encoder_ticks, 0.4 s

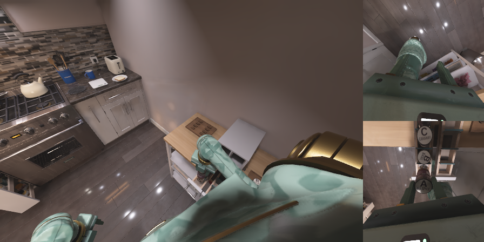R joints -15 14 -4 128 71 -145 132, 243 -261 1068, -1 -1 -100, -88 -48 1, 40. L joints -8 24 -20 115 61 -121 124, 271 235 1017, 0 -1 -100, 82 -57 1, 71. Torso joints 619. Base. Head -31 45. Camera 82 -43 1660, 61 -37 -70, -52 -85 0
1879,2203,2000,3503,2850,395,3548,40,1960,2319,1825,3359,2745,669,3457,71,619,0,0,2048,1690,2558

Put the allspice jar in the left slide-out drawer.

1873,2216,1991,3485,2813,452,3509,30,1960,2319,1825,3359,2745,669,3457,71,619,0,0,2048,1692,2557
